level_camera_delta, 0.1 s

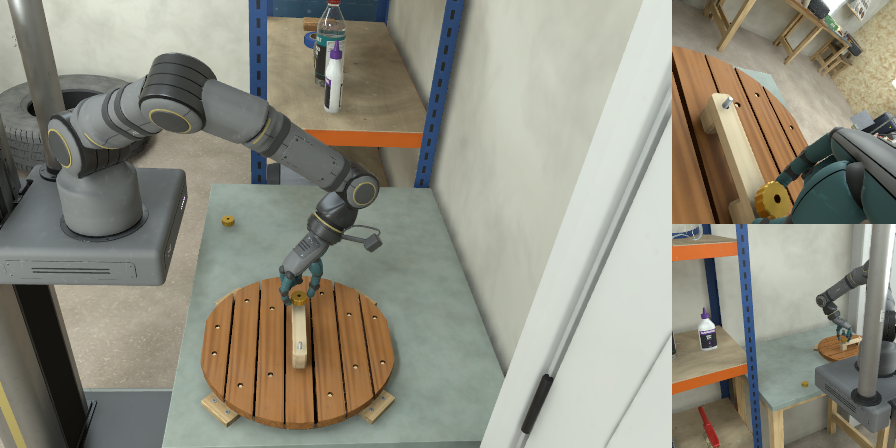R -15 679 736, 1 100 0, -84 1 -54, 20, tips 13 16 104, 13 60 105, 5 38 54. Base. Camera 759, 4 58 81, 100 -7 0

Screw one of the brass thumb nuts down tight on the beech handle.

R501499501500424500499t500501500i500501500m500500505 B500500500
